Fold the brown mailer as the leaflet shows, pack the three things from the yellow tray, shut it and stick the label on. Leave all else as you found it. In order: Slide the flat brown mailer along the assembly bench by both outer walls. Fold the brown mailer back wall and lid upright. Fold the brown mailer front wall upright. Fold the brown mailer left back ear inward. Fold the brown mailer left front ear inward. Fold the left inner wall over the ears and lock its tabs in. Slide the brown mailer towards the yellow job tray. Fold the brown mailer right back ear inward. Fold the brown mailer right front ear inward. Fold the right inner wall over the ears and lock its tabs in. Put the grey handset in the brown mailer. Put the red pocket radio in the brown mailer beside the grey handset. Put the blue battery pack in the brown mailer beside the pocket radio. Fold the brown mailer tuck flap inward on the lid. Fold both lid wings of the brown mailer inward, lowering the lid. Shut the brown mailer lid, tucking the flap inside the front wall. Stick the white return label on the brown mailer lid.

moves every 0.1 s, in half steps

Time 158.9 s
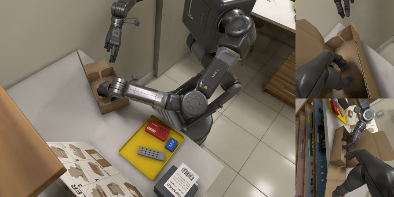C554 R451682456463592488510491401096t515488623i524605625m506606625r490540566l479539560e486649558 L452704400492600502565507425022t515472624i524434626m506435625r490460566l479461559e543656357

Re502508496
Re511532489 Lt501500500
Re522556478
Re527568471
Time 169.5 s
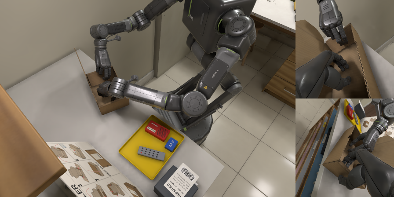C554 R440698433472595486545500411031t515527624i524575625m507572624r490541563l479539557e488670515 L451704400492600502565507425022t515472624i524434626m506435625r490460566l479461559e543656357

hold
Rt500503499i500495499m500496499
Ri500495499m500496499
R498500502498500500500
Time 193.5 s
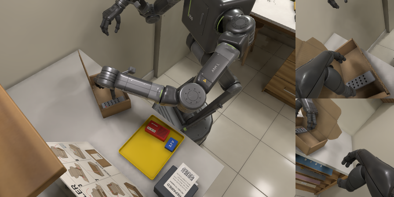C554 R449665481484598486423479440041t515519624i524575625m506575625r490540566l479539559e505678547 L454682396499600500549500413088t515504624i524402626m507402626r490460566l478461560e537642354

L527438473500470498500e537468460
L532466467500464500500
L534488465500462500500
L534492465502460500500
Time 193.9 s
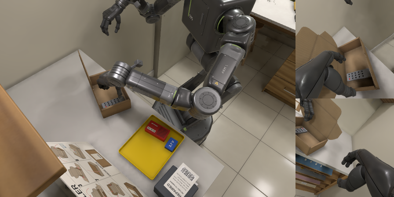C554 R450665481484598486423479440041t515519624i524575625m506575625r490540566l479539559e506678547 L460676389500600500570500429088t515505624i524402626m507402626r490460566l478461560e546638346

L532490465502460500500
L532492467500460500500
L532492465500460500500
L534492465500460500500
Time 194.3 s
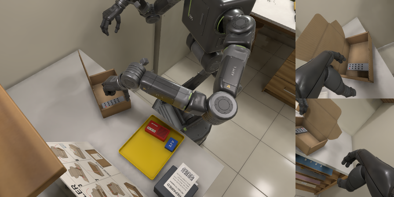C554 R449665481484598486423479440041t515519624i524575625m506575625r490540566l479539559e506678547 L467674381499600500588501452088t515505624i524402626m507402626r490460566l478461560e557636340

L534492467500460500500
L535492470500460498500
L535494470500460498500
L537496472500460500500
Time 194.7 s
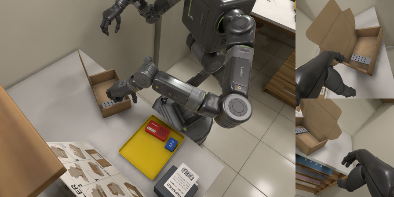C554 R450664481484598486423479440041t515519624i524575625m506575625r490540566l479539559e506678547 L474673375500600500598500479088t515505624i524402626m507402626r490460566l478461560e567635336

L541500474500460500500
L543502476500460500500
L543502476500460500500
L543502476500460500500
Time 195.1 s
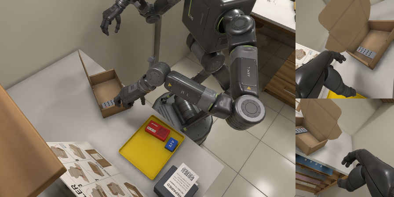C554 R450664481484598486423479440041t515519624i524575625m506575625r490540566l479539559e506678547 L483674369499600500600501508088t515505624i524402626m507402626r490460566l478461560e576633334

L543502476500458498500
L541502478500460498500e527488495
L541502478500460500500e527486495
L541502476500460500500
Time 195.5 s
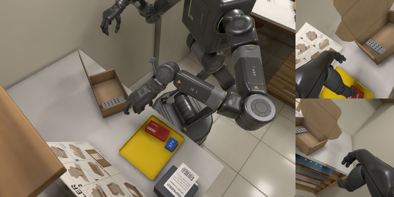C554 R450664481484598486423479440041t515519624i524575625m506575625r490540566l479539559e506678547 L491674364499600500593501536088t515505624i524402626m507402626r490460566l478461560e582631333

L543502476500460500500
L543502476500460498500
L543502478500460498500
L541504478498460500500
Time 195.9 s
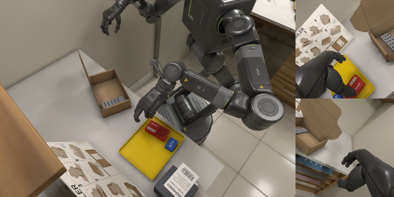C554 R450664481484598486423479440041t515519624i524575625m506575625r490540566l479539559e505678547 L500675359500600500579500562088t515505624i524402626m507402626r490460566l478461560e587630332

L541506476498460500500
L543510476500460498500
L539530478500464498500
L532566481500468500500
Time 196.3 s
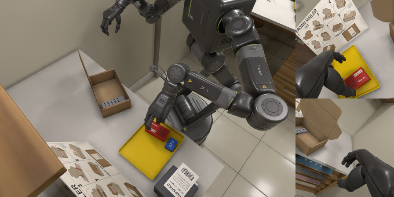C554 R450664481484598486423479440041t515519624i524575625m506575625r490540566l479539559e505678547 L508680354500600500559500581088t515505624i524402626m507402626r490460566l478461560e590630332

L521584488500478500500
L511578495
L502554500
L500526502
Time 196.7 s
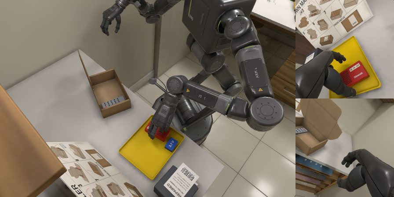C554 R450664480484598486423479440041t515519624i524575625m506575625r490540566l479539559e505678547 L510695353500600500553500585088t515505624i524402626m507402626r490460566l478461560e591634333

hold
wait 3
L498498502
L498498502500498500500
L498498502
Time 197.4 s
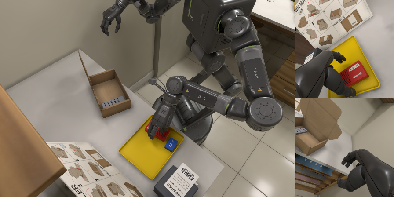C554 R450664481484598486423479440041t515519624i524575625m506575625r490540566l479539559e505678547 L510695353500600500553500585088t515505624i524402626m507402626r490460566l478461560e591635334

hold
hold
L500502502t500496500i500501499m499502499
L500504502t500494500i500507499m499507499
L500506500t500494500i500504500m500504500
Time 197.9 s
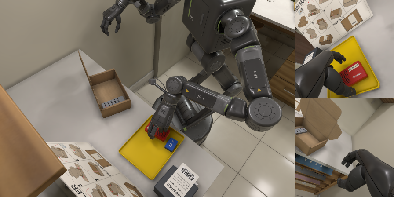C554 R450664481484598486423479440041t515519624i524575625m506575625r490540566l479539559e505678547 L510695353500600500553500585082t515501624i524405625m506404625r490460566l478461560e591635334

L500506500t500494500i500506500m500505500
L502508500m500502500
L502508500t500488501i500508501m500507500r500499498l501499498
L502512500t500499500i500501500m500501500r500499500l501500500
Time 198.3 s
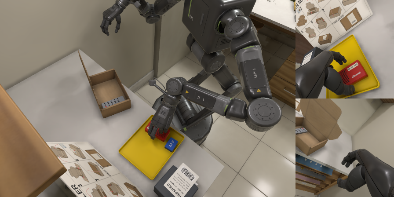C554 R450664481484598486423479440041t515519624i524575625m506575625r490540566l479539559e505678547 L510697353500600500553500585069t515494624i524411625m506409625r490460566l478461559e591636334

L500516500m500501500r500500501
L502520500500498500500
L502522500
L500518500
